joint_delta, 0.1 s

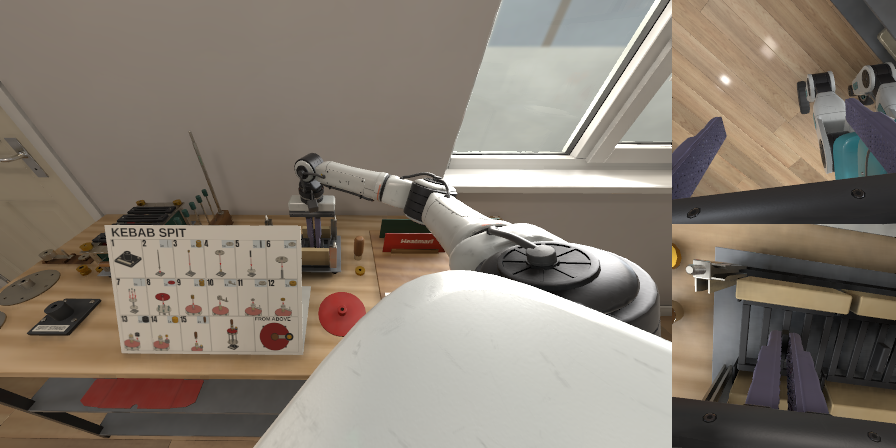R joints 59 57 -55 73 -107 93 -117, 508 -453 64, -1 1 -100, 80 60 0, 7. L joints 12 127 26 129 -37 92 -135, 248 279 365, 0 0 -100, 0 -100 0, 128. Torso joints 338. Base. Head -52 38. Camera 123 -68 560, 49 -62 -61, -79 -61 0

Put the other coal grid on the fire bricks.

R501498500493503501495510 L499501501500500500500500 B500500500
